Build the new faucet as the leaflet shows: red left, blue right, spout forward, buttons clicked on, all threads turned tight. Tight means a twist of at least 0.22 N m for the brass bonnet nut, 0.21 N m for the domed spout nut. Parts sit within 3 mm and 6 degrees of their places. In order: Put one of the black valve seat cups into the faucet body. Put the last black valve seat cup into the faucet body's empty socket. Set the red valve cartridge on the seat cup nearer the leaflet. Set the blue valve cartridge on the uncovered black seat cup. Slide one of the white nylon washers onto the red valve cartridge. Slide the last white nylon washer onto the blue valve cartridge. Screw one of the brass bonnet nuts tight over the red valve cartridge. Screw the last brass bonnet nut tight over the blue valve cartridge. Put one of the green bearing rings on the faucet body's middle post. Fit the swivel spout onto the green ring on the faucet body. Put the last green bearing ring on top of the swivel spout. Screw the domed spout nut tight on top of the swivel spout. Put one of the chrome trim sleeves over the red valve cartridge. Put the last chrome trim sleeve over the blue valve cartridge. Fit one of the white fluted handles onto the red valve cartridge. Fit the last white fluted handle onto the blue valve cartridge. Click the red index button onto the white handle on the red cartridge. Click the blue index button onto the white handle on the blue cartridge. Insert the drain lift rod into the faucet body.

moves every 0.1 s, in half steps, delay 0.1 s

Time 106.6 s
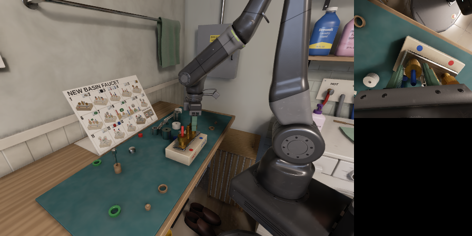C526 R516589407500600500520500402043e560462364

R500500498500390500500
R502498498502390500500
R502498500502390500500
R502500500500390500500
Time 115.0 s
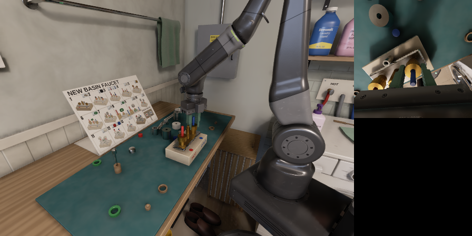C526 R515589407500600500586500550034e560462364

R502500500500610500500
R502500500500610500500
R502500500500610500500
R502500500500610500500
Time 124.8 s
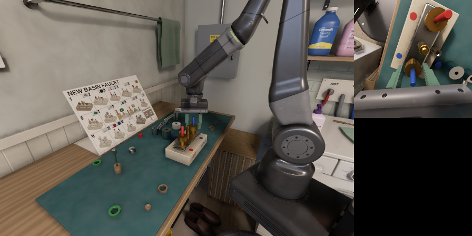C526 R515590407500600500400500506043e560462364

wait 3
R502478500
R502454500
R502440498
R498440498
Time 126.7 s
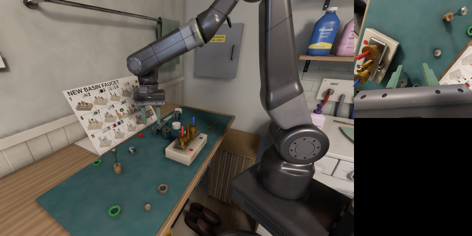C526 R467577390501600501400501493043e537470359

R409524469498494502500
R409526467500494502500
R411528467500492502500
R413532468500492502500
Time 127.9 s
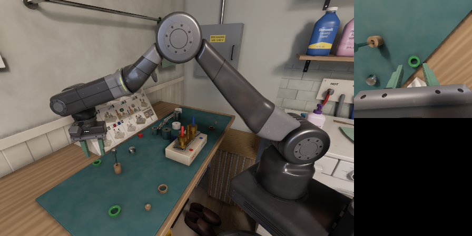C526 R419602373501600500403501476043e499502354

hold
hold
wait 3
R504496498
hold
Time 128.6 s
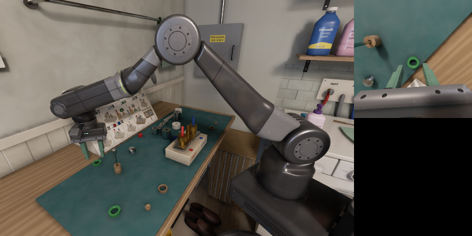C526 R419602373501600500403500476043e499501354

hold
hold
R502516500
R502532500
R502536498
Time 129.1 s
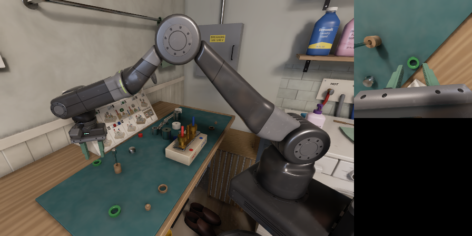C526 R419605373500600500403500476043e498503354

R502528498
R504514498500500502500
R504502500
hold
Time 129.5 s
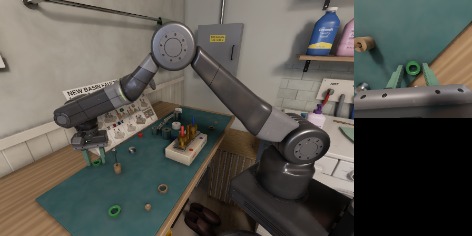C526 R419610373500600500403500476043e497504354

R502498500500500500482
hold
hold
hold
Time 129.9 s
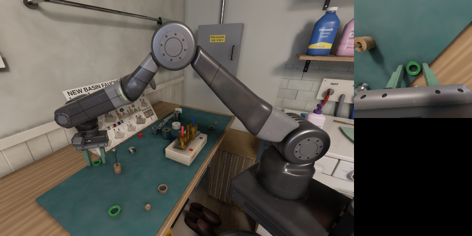C526 R419610373500600500403500476031e497504354

hold
hold
R502498498500500500492
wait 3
R508476501
R516454504
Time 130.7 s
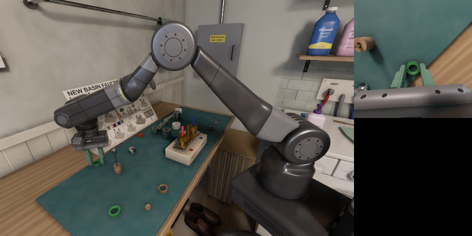C526 R419610373500600500403500476031e497503354

R539436510
R565432516
R584434520
R594444521
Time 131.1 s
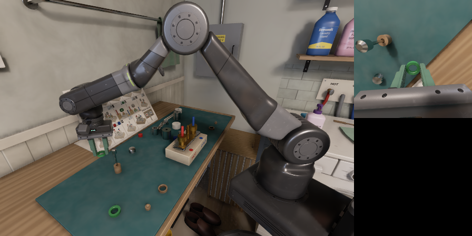C526 R429596376500600500403500476031e509490355

R598454523
R600460524
R602464526
R604466526
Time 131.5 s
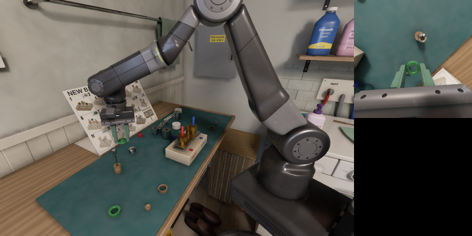C526 R450587381500600500403499476031e526476357

R606470526
R606472526
R606474526
R606476526
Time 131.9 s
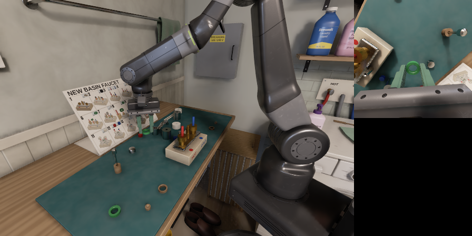C526 R473580387500600500403499476031e544466358

R606480526
R606484526
R602486524
R594492523
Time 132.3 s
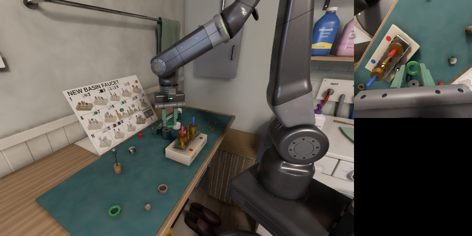C526 R496577393500600500403499476031e562461357

R571502519
R545512512
R520510504
R506502501
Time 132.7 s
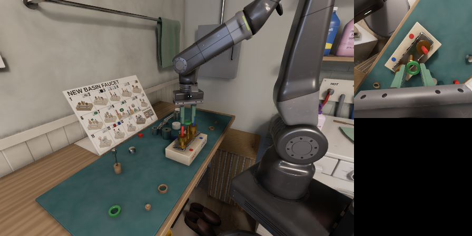C526 R509578396500600500403500476031e568460356

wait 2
R500500500
hold
R500502500
R498502500
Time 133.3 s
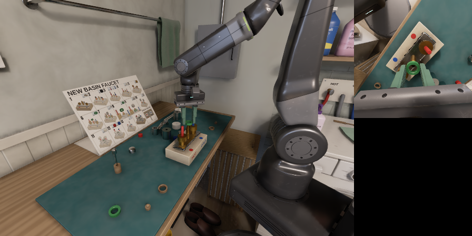C526 R509578396500600500403500476031e568460356

hold
hold
hold
R502512500
R502522500
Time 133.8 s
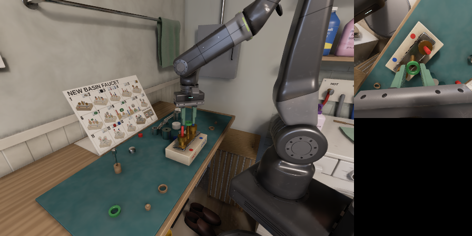C526 R509579396500600500403500476031e567460357

R502522502
R502518502
R500518500
R500520498
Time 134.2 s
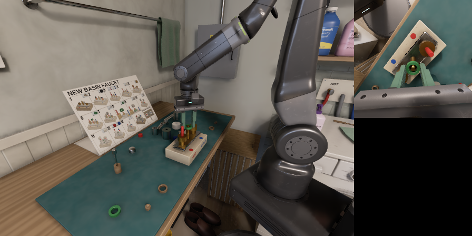C526 R509584396500600500403500476031e563461358

R502528500
R502536500
R502538500
R500534500
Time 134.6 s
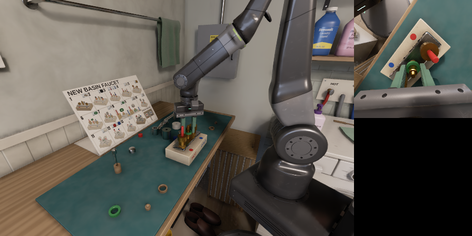C526 R509591396500600500403500476031e558462360

R502524500
R502516500
R502508500
hold
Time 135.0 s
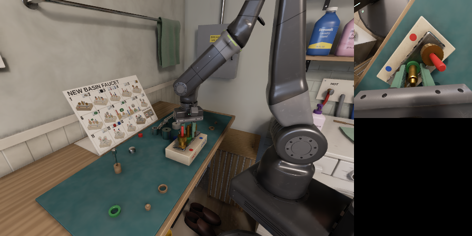C526 R509595396500600500403500476031e554463362

hold
R502500500500500500510
R502500500500500500508
hold
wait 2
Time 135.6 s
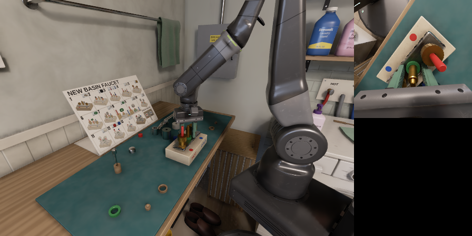C526 R509595396500600500403500476039e554463362

hold
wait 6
R502476498
R502450498
R502438498
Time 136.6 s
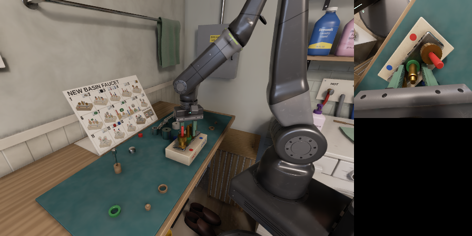C526 R509590396500600500403500476039e559462360

R500438502
R484446517500506502500
R465460533498512502503
R441482551496516502500
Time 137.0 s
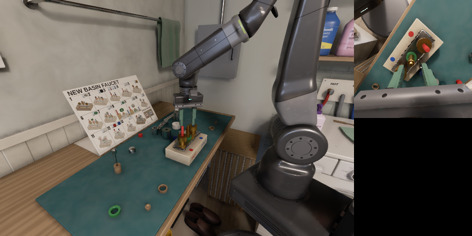C526 R505578399499600499402499481039e564461358

R425502565496516502500
R421516571496518502500
R421524571496518502500
R423528569498518502500
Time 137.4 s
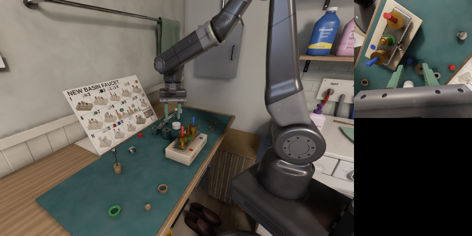C526 R488581414498600496400498494042e547467369

R423534565498518504500
R430540560496518504500
R441546553496518502500
R458544538496518502500
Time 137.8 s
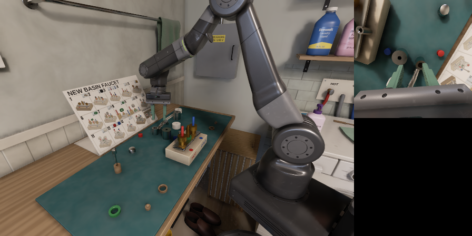C526 R472590428497600493400497508042e531478381

R478538520496518504500
R493522507
hold
R502498498
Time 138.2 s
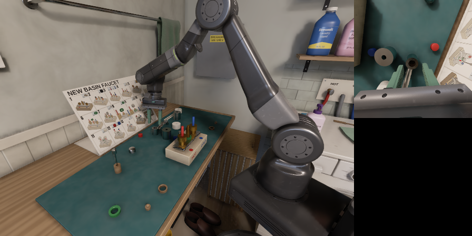C526 R469595431495599491401496516042e527482384

hold
hold
hold
R504514498
R504528498500496500500
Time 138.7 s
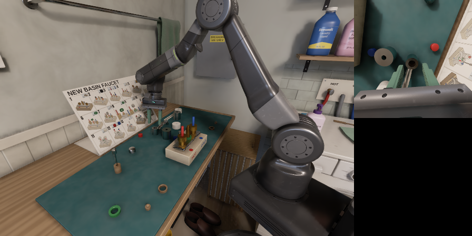C526 R469597430494599491401496516042e527482384

R504536496
R502536496
R500530496
R502522496
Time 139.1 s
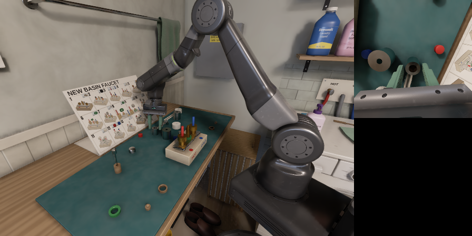C526 R469604430495599491401496514042e523485386

R502510498
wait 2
R502498498500500500460
R502498498500500500460
R502498500500500500460
hold
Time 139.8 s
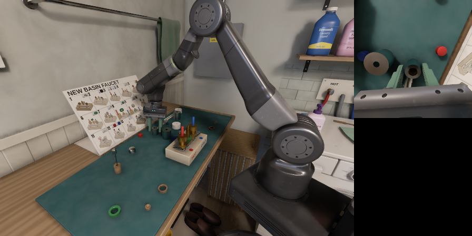C526 R469606430495599491401496514042e523486386

hold
R502498498500500502490
R502498498500500502490
R502500498500500500490
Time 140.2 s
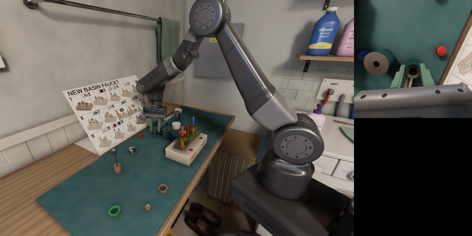C526 R469606430494599491401496514031e523486386

hold
hold
R502494498504500496500
R502488498511500493500
R502478498513500493500
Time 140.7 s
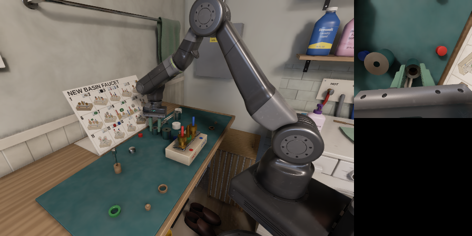C526 R469605429497600495401498514031e523486385

R502470500513500495500
R502460500506502497500
R504452498502508498500
R509448495500520500500
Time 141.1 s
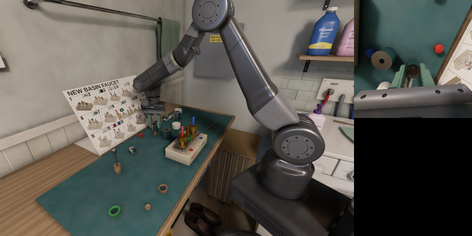C526 R469597429500600500401500517031e525482381

R513448489500532500500
R522450482500536500500
R528452477500538500500
R535456473500538500500
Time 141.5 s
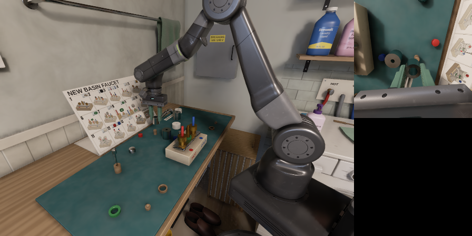C526 R473587426500600500409500542031e533476377

R537458471500536500500
R541462468500536498500
R543466466500536498500
R543468466500536500500
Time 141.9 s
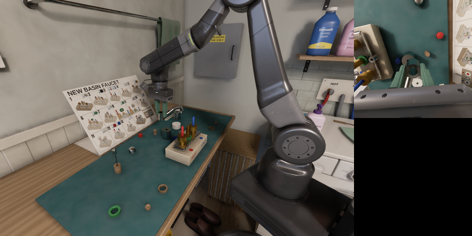C526 R482579419500600500424500565031e542469371

R544468464500538500500
R544472462500538500500
R546474462500536498500
R548476462500536498500
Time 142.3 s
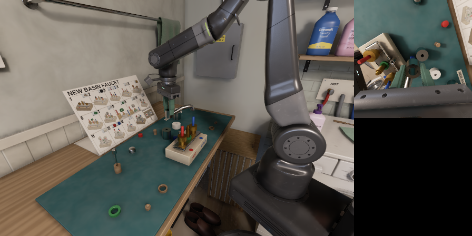C526 R491573411500600500446500584031e553464364

R546480462500536500500
R546484462500536500500
R546488462500536498500
R546492464500536498500
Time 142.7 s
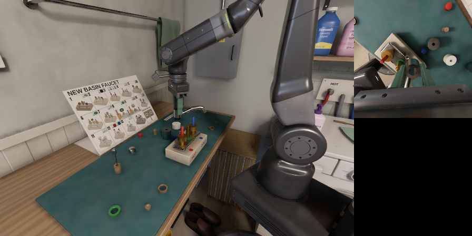C526 R501569403501600500471500596031e564461358

R541498466500538500500
R535506473500538500500
R526514478500536500500
R515522487500530500500
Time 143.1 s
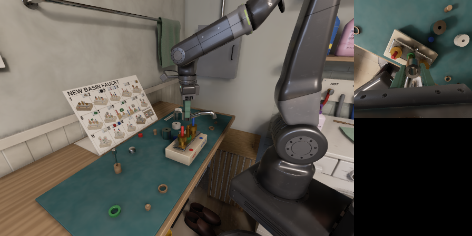C526 R508571397500600501499499600031e571459355

R509522495500524498500
R504514498
R502504498500504500500
R502500500
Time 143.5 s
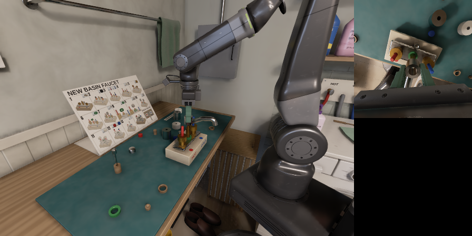C526 R509574396501600501511499599031e570459355

hold
hold
hold
R500510500
R500524500
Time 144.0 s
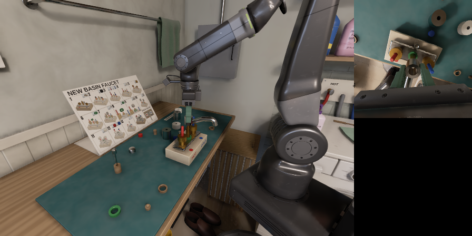C526 R509575396501600501511499599031e570460356

R500524500
R500518500
R502520500
R502528500
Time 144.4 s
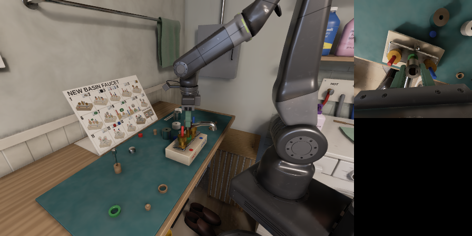C526 R509581396501600501511499599031e566460357

R502534500
R502536500
R502530498
R502518498
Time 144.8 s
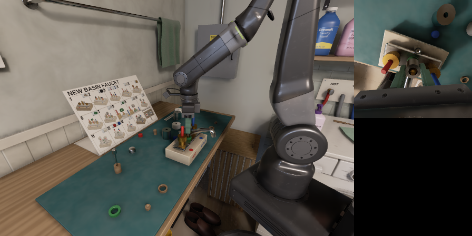C526 R509588396501600501511499599031e560462359

R502508500
hold
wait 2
R500500500500500500510
hold
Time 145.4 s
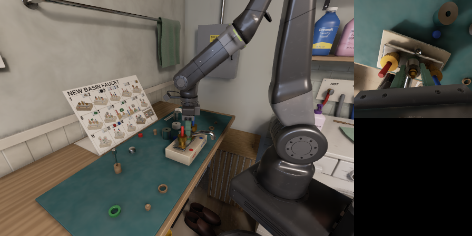C526 R509589396501600501511499599031e559462359

hold
hold
hold
hold
R502476500
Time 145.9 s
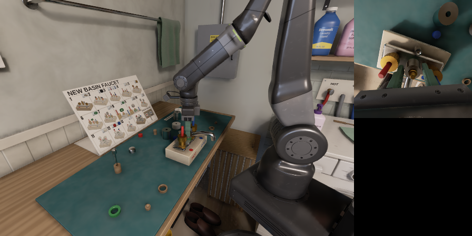C526 R509589396501600501511499599041e559462360

R502454498
R502440498500494500500
R499434494500488500500
R482430476500478500500
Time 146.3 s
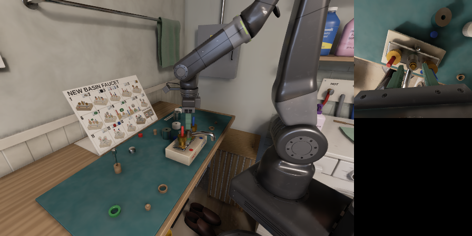C526 R509577395500600501506499600041e568460356

R466434455500470500500
R452454435500468500500
R443478422500468500500
R438498418498466500500
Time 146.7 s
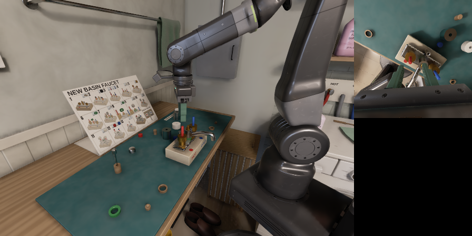C526 R499567382500600502483498599041e571459352

R438510418498466500500
R439518420498468500500
R439524420498468500500
R439530420498466500500
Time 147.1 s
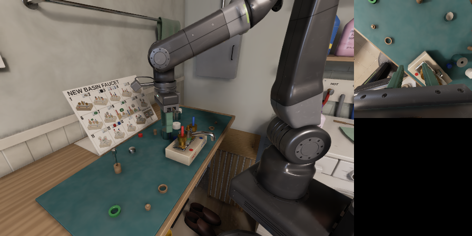C526 R485570364501600501459499591041e561461349

R441534420498466502500
R443538422498468502500
R443542424498468502500
R443544424500466500500
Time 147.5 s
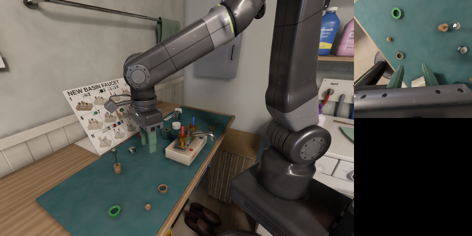C526 R472579347501600501437500578041e547465343

R445546426500466500500
R447550429498468502500
R448554433498468502500
R454558437498468502500
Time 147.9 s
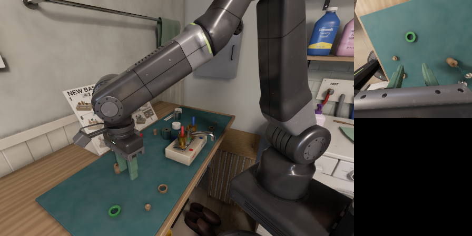C526 R460590331500600501420500559041e532473334

R461560446498468500500
R473552463498466500500
R486542481500468502500
R497522494500482502500
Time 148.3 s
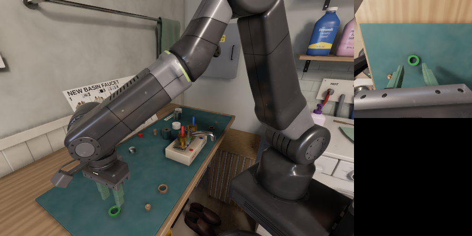C526 R453601322500600501407500538041e522481328

hold
hold
hold
hold
hold
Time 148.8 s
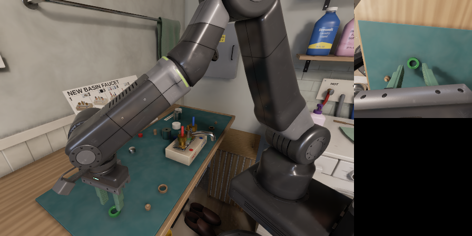C526 R453602322500600500407500536041e522481328

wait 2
R502516502
R502532504
R502536504
R504528502
R502516500
